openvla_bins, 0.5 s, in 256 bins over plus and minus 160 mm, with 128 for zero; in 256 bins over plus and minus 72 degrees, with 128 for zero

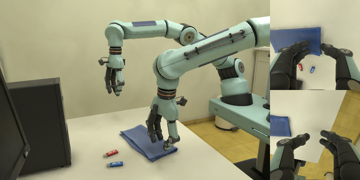R -99 1 1057, -4 97 25, -50 -23 83, 33, tips 0 -28 176, 15 27 178, -15 27 178. L 95 180 764, -3 91 41, 50 37 -79, 32, tips 0 28 177, 15 -27 178, -15 -26 178. Camera 1208, -5 -96 -28

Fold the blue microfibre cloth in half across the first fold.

128 128 128 128 128 128 55 128 128 128 128 128 128 128 128 128 128 152 136 128 127 128 43 128 124 128 128 132 128 128 132 128
